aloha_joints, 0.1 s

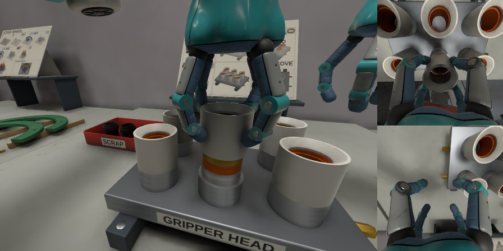R joints 94 30 -66 89 95 -97 15, 448 -37 182, 0 1 -100, 45 89 1, 65, tips 0 -39 123, 40 0 123, 0 39 123, -39 0 122. L joints 92 46 -68 131 -85 91 77, 313 107 158, 9 0 -100, 89 -45 8, 52, tips 0 32 122, 32 0 123, 0 -34 123, -33 0 123. Torso joints 406. Base. Head 34 21. Camera 155 52 217, 78 52 -35, 56 -83 0
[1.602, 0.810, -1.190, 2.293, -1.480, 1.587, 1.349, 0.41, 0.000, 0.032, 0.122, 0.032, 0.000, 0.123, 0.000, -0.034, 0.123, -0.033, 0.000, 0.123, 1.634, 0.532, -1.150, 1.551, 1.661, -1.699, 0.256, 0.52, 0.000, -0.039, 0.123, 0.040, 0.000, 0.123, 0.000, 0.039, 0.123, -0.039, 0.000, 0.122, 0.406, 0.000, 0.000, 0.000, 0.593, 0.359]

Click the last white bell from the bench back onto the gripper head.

[1.588, 0.806, -1.203, 2.299, -1.503, 1.580, 1.354, 0.30, 0.000, 0.016, 0.117, 0.011, -0.002, 0.115, -0.002, -0.009, 0.113, -0.008, -0.002, 0.113, 1.634, 0.532, -1.150, 1.551, 1.661, -1.699, 0.256, 0.52, 0.000, -0.039, 0.123, 0.039, 0.000, 0.123, 0.000, 0.040, 0.123, -0.040, 0.000, 0.122, 0.406, 0.000, 0.000, 0.000, 0.592, 0.359]
